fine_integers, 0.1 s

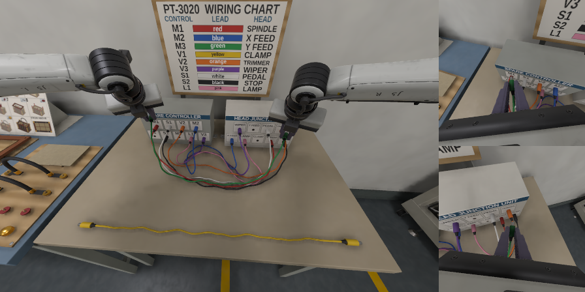R 570 -212 150, 45 -21 -87, -42 -91 1, 14. L 592 279 196, 59 22 -77, 40 -92 4, 14. Base. Head 3 44. Camera 152 4 487, 72 4 -69, 5 -100 0
57000,-21235,14965,28585,-6286,7634,1403,59177,27940,19583,-28024,-6097,-10170,1409,0,0,0,542,7677

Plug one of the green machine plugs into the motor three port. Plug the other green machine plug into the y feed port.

58080,-17948,14660,29254,-4336,7953,0,59575,23674,17078,-28880,-4126,-10548,2,1,1,0,538,7676
